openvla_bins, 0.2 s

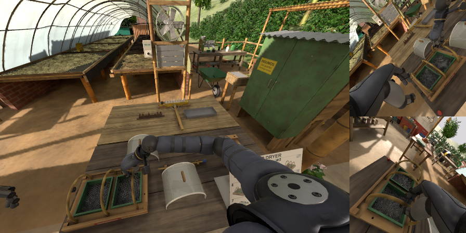R -211 288 581, -4 80 60, -98 8 -17, 6, tips 16 35 124, 24 56 126, 7 56 125, -10 43 55, -22 42 50. L -466 260 310, 0 78 62, -12 62 -78, 29, tips 15 -25 124, 24 -69 125, 6 -69 125, -10 -40 66, -22 -39 60. Base. Head -28 38. Camera 775, 0 -78 -62

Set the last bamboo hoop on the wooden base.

128 137 134 128 128 128 0 128 128 128 128 128 128 128 128 128 128 128 128 128 128 128 128 128 128 128 128 128 76 128 128 128 128 128 128 128 128 128 128 128 128 128 128 128 128 128 128 128 128
